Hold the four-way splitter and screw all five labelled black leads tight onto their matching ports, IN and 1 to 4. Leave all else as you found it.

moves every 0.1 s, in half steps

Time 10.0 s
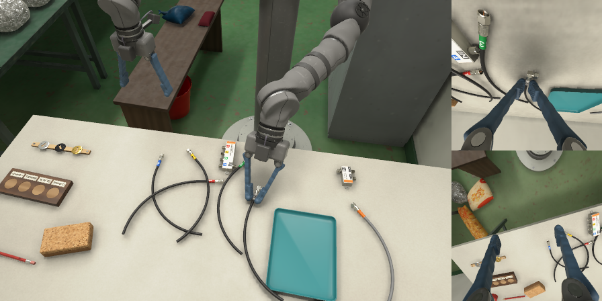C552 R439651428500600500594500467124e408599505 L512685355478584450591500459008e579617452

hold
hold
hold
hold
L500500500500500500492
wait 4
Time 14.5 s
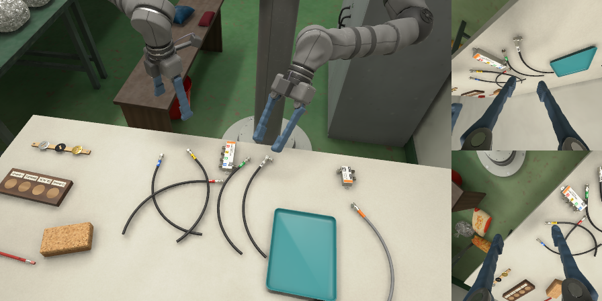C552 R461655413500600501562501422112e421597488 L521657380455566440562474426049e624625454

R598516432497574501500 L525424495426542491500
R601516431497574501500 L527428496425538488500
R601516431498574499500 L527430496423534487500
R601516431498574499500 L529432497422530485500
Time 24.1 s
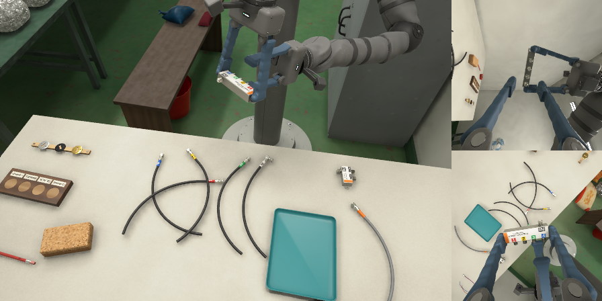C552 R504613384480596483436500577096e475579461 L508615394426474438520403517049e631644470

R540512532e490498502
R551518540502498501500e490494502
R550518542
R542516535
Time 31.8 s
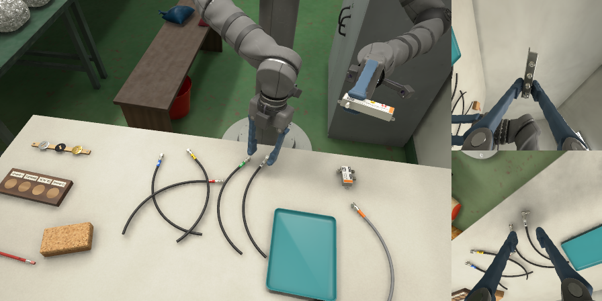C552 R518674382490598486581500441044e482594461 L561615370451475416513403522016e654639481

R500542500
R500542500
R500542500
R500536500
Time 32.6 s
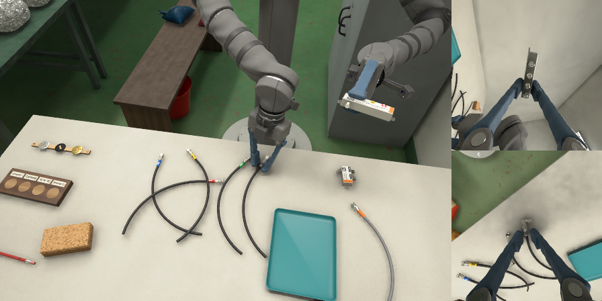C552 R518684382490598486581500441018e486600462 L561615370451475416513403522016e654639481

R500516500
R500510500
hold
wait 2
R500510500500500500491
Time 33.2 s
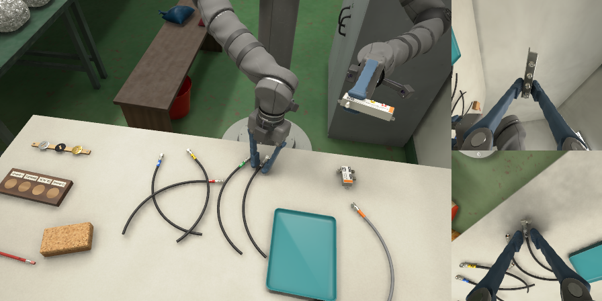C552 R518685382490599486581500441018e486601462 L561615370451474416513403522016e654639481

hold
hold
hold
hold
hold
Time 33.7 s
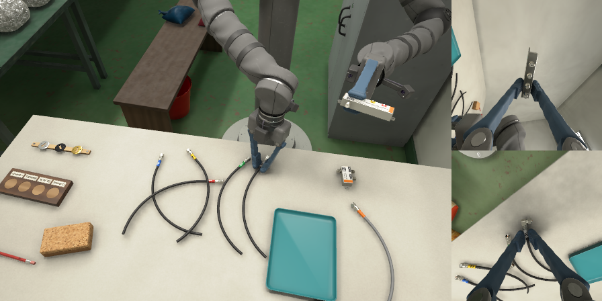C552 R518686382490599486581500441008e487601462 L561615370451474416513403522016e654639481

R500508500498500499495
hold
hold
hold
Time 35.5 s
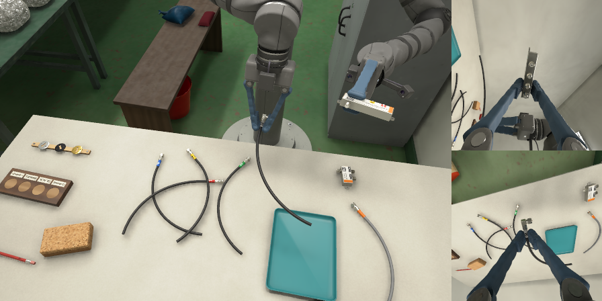C552 R516643381491598480597504477006e472578461 L561615370451475417513403522016e654639481

R474416493499426515500 L417500538499516502500
R471420494499426515500 L390500551499520502500e463512481
R470420493498426517500 L370500559500524500500
R466420492495428518500 L364498563498526499500
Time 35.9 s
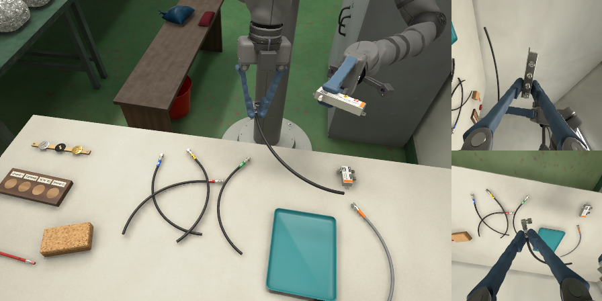C552 R512631380492597476598512516006e467573462 L547615377444474421515403521016e649641478

R462416491495428518500 L360498565498528499500
R455414490497430519500 L360500567500528500500
R441410492497438519500 L360500567500528500500e438506468
R437416496496448516500 L363500564501526498500
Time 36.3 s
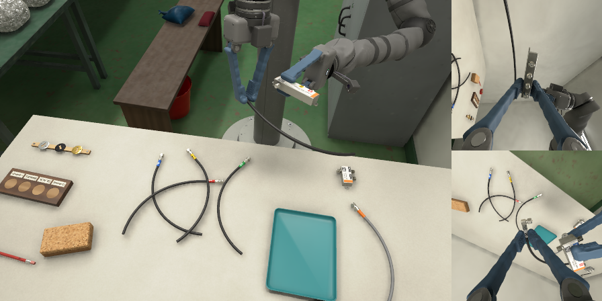C552 R506618379493595471584522550006e462569464 L526615386434474430518403519016e640643474

R460448508497464510500 L382500554501522498500
R490482520 L407500544501518498500
R512504520 L442500529
hold
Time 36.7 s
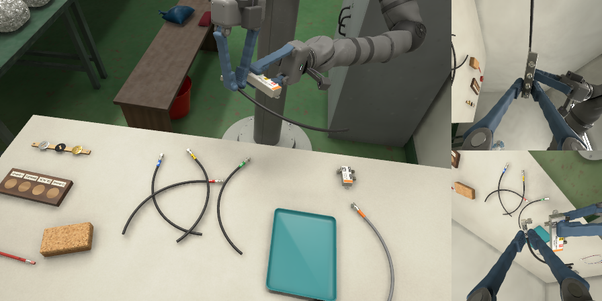C552 R502612381493595468574526562006e456568466 L510615394427475437519403517016e633643470

hold
hold
hold
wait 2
R506500501504500497500
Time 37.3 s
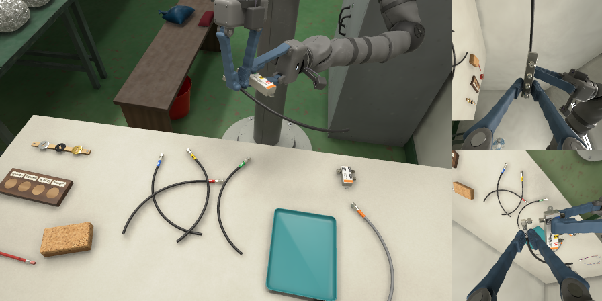C552 R503613381493595469574526562006e456568466 L508615395426475438519403516016e632643470

R511502501505502494500
R512502504
R511502506
hold
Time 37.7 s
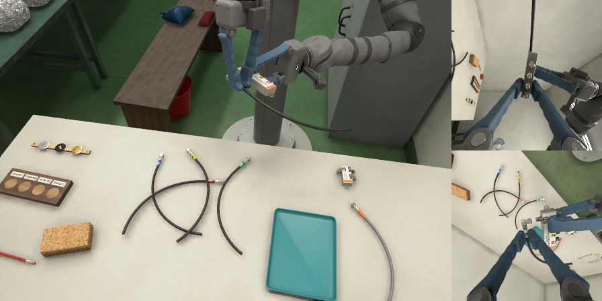C552 R504613382496596471575522562006e457568466 L508615395426475438519403516016e632643470

hold
R502500501
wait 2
R502502501
R504502502
R505502503
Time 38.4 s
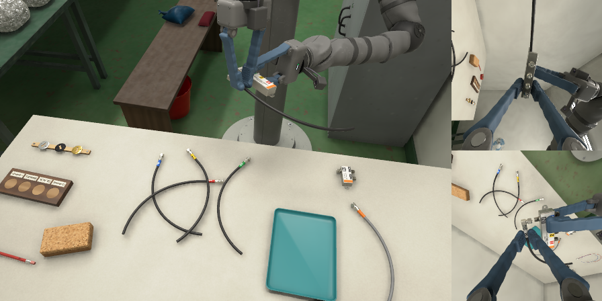C552 R505613382496596471575522562006e457568466 L508615395426475438519403516016e632643470

R505502503
R504502505
R504502505
R504502505
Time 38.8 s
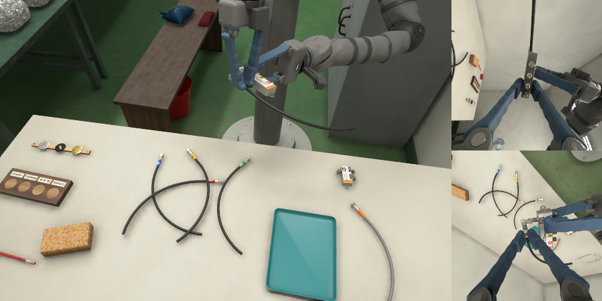C552 R506613383496596471575522562006e457568466 L508615395426475438519403516016e632643470

R504502505
hold
hold
hold
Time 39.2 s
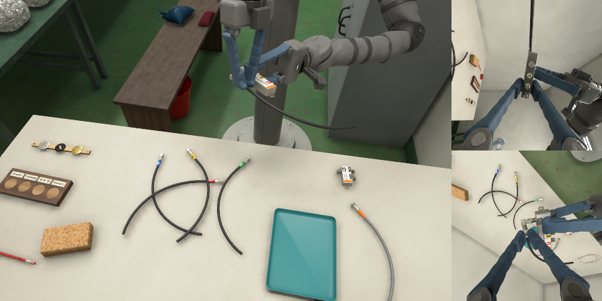C552 R506614383496596471575522562006e457568466 L508615394426475438519403516016e632643470

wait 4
R502500501 L500500500
R504500502
R505500503
R505502503
hold
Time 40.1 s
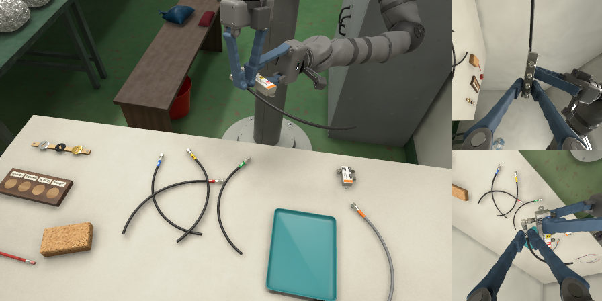C552 R506614384495596471575523562006e457568466 L508615395426475438520403516016e632643470

R505500503
hold
hold
R504500502501500498517
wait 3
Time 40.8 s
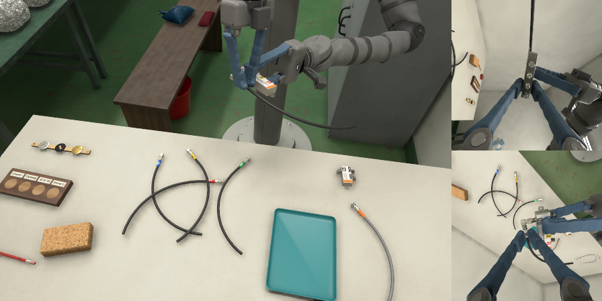C552 R507614384496596471575522562006e457568466 L508615395426475438520403516016e632643470

hold
hold
hold
R505502503
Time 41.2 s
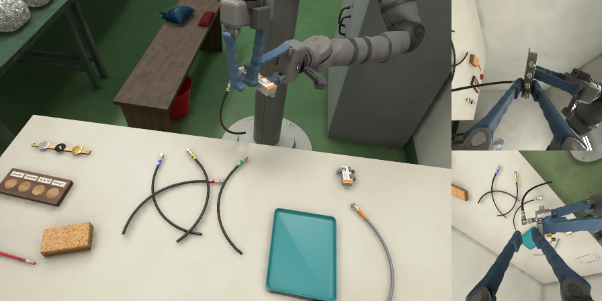C552 R506614384496596471575522562023e457568466 L509615395426475438520403516016e632643470

R505498503
R505484503
R505466503502496501500
R504456505505476507500
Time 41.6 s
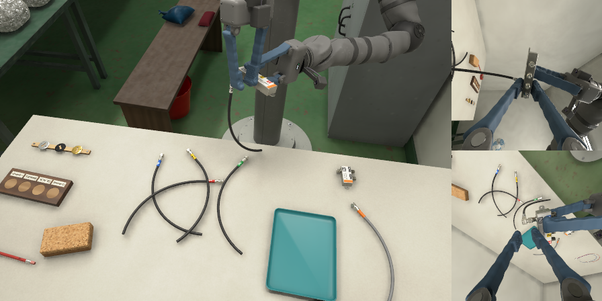C552 R507612384496596471575522562023e457567466 L509615395426474438520403517016e632643470

R502454505509454514500 L497500496500502500500
R497464505512434520500
R494472508516422522500
R492482512518416523500
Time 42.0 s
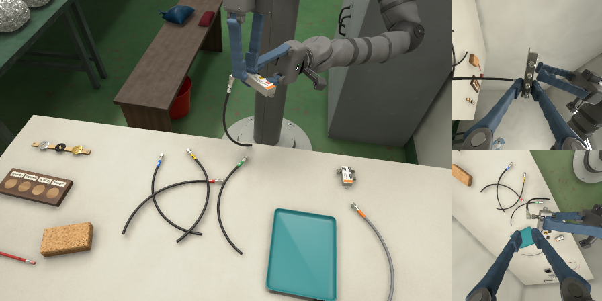C552 R507606385496597475553523581023e461565465 L508615394426474438520403516016e632643470

R488488514518414523500
R487494516519414521500
R487498516517414520500
R486500518518414518500
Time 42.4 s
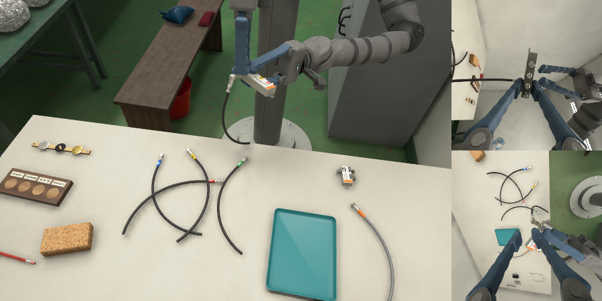C552 R505604387494598482509518598023e464565464 L508615394426474438520403516016e632643470

R486504518519412516500
R486506518519412515500
R486510518519414512500
R486520518517420511500
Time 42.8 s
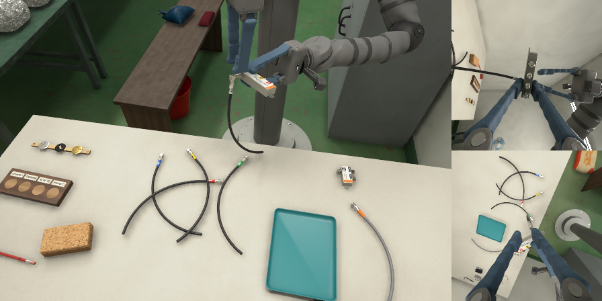C552 R503605389493599489464508593023e465567464 L508615394426474438520403516016e632643470

R487532516516428508500 L499500502504502505500
R490544511512450506500 L497504501531510527500
R493548505 L497506501563522553500
R496544503 L495510502589530575500
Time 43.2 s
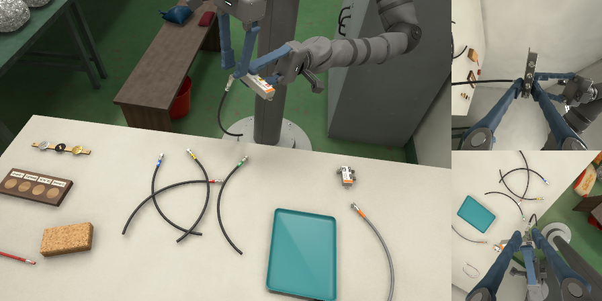C552 R501610391493600494437500577023e465572463 L508616394426474438530405504016e630646472

R497536501 L495510502604536587500
R500522500500498500500 L494510503608536592500
L493508505610538593500
L492506507610538593500
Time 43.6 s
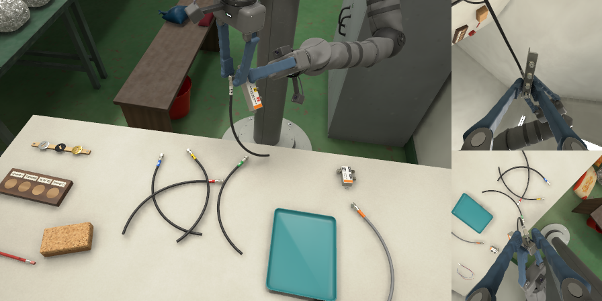C552 R501615391492600494435500576023e464575463 L507617395426474438563440450016e624654479

L491502509604536590500
L494500508578526567500
L497500505
hold
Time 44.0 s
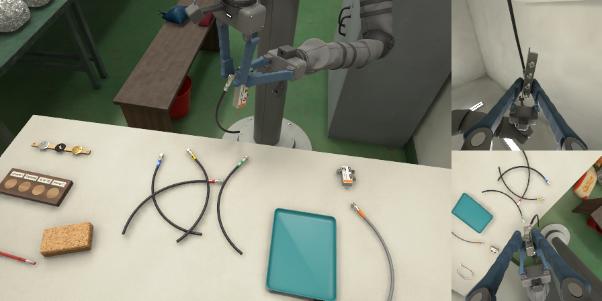C552 R501615391492600494435500576023e464575463 L506618396426474438565496424016e619659484

L500500500506502505500
L500500500
hold
hold
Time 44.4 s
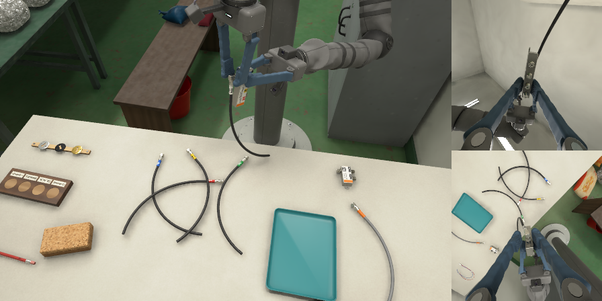C552 R501615391492600494435500576023e464575463 L506618396426474438565500424016e619659484

hold
hold
hold
hold
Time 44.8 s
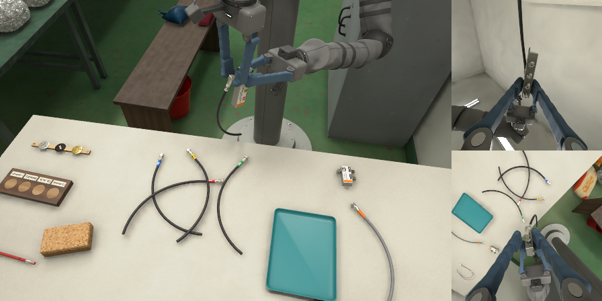C552 R501615391492600494435500576023e464575463 L506618396426474438565500424016e619659484

hold
R500500500500500500484
hold
hold
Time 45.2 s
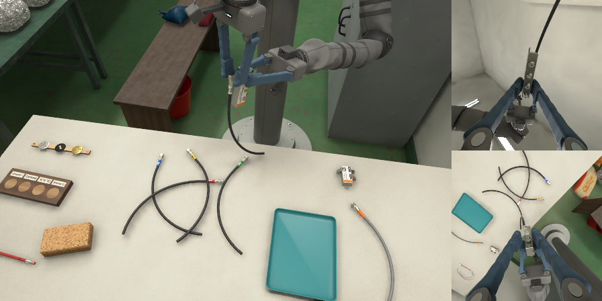C552 R501615391492600494435500576023e464575463 L506618396426474438565500424016e619659484

hold
hold
hold
hold
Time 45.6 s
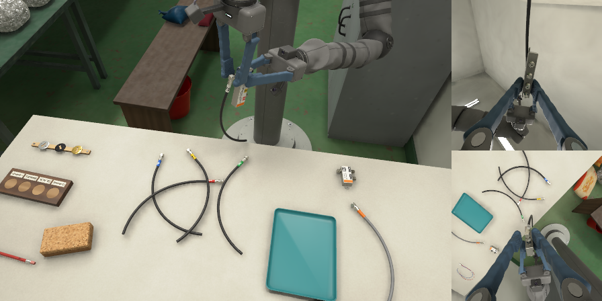C552 R501615391492600494435500576023e464575463 L506618396426474438565500424016e619659484

hold
hold
hold
R502500501500500500497
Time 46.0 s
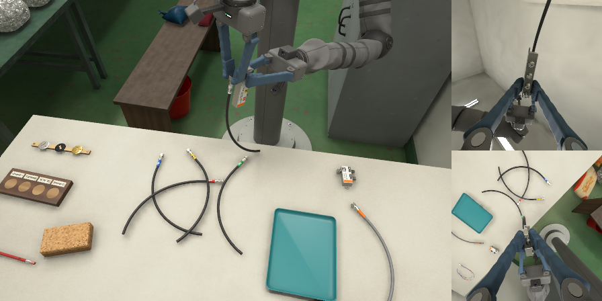C552 R501615391492600494435500576010e464575463 L506618396427474437565500424016e618659484

R502500501500500500497
R502500501500500500497 L499500502488496489500
R503500499500500500497 L501498498455486461500
R503500499500500500497 L505498496422474433500
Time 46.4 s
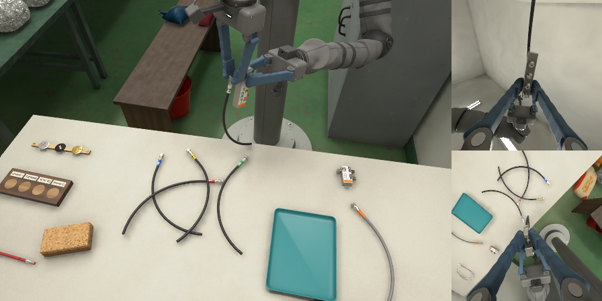C552 R501615392492600494435499576010e464575463 L506618396427474437566493426016e619659484

R503500499500500500497 L508496493397466411500e541464460
R503500499500500500497 L508492493386462403500e546456454
R502500501500500500497 L507490495381460400500e550446447
R500500500500500500497 L506488497379460399500e553436442
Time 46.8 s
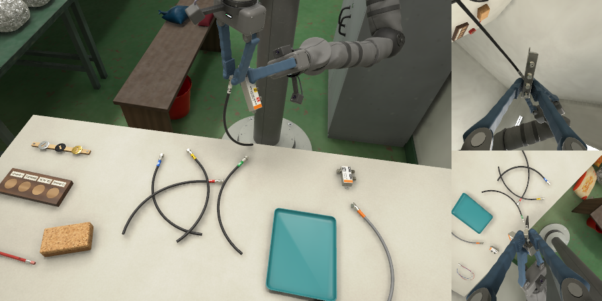C552 R501615391492600494435499576010e464575463 L507617395426475438558429460016e625653478

R500500500498500499497 L505486498379460399500e554424435
R500500500498500499497 L504484502380460397500
R500500500500500500497 L503484504379460399500
L502484505379460399500
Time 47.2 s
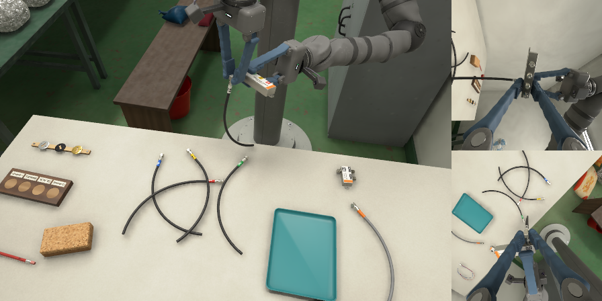C552 R501615392492600494435500576010e463575463 L508615395426475437511404525016e633640468

R500500500500500500497 L499484506381460400500
R501500498500500500497 L497486510381460400500
R500502500500500500497 L494488511379460399500
R501502498 L494490512379462399500e505406451
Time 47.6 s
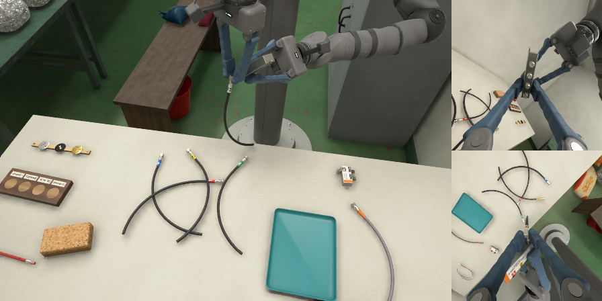C552 R501615392492600494435499576010e464575463 L508614396427475437457444571016e636627459

R500502500500500500497 L492492512380462397500e498408452
R501502498498500499497 L491494513380462397500e492410455
R501502498498500499497 L489498512380462397500e484418460
R499504497498500499497 L489502512379462399500e478422464
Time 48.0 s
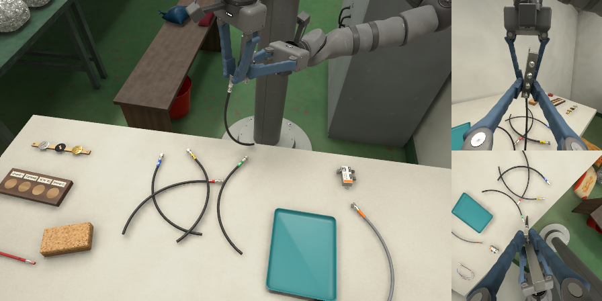C552 R501615392492600494435500576010e464575463 L507613397427476436432523569016e636614452

R499504497500500500497 L487504511381462400500e473424466
R498502499500500500497 L488506510394466409500
R499502497 L492502507425476436500
R499502497500500500497 L495500506
